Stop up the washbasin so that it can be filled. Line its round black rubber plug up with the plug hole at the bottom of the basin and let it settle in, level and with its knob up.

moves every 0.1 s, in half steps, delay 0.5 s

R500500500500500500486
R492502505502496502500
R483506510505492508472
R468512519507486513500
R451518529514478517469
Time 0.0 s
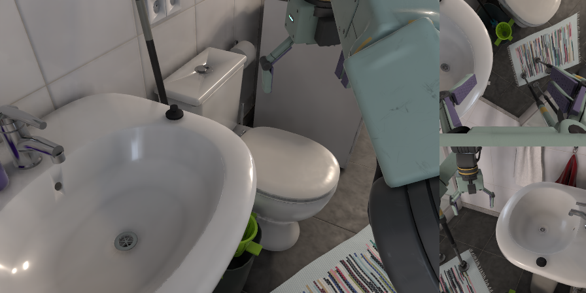C540 R536569372502599513598496517120e539542281

R439522536518472520500
R432522541520468524472
R430522543525468526500
R430524541527470525476e486528497
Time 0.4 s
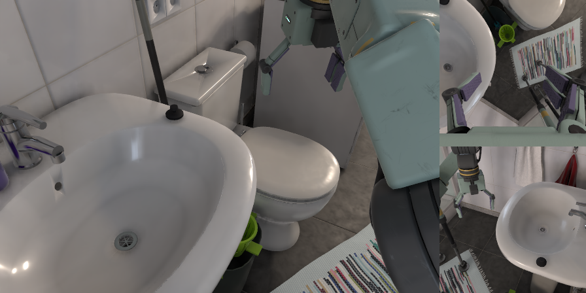C540 R532571375496599516597500523099e540542280

R430524541528470523500e474538503
R428524543530470523500e482526504
R428524543530470523500e488514503
R432522541532472521500e486516505
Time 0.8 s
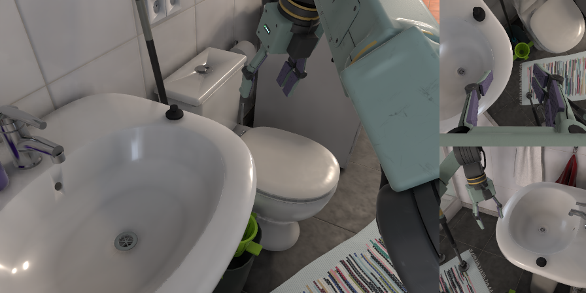C540 R518576383475593527588510545062e541542280

R432524541534474521500e479526508
R432528543536476521500
R432534543530480515500
R434542541521486508500
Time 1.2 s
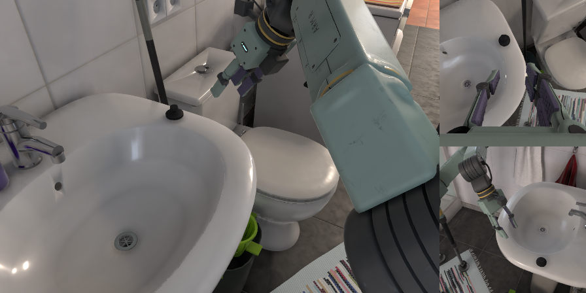C540 R502581392453580537574512567047e536547281

R443546538510492501500
R453548531500496496500
R466540521497498494500
R479528514498500496500
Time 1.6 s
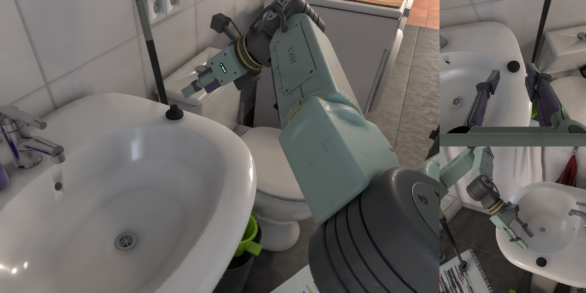C540 R487588402436563544559503581047e529554285

R491516507
hold
hold
R500500500
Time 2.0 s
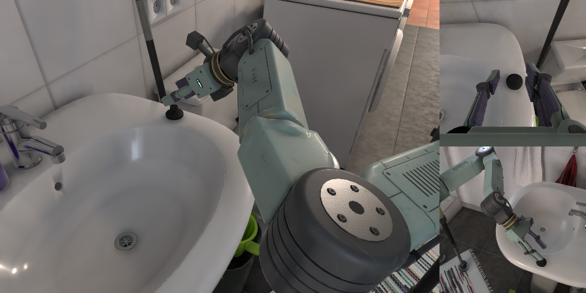C540 R476597408436563543556500583047e522560292

R502506500
R504512502500500498491e500498500
R504514504
R504510504
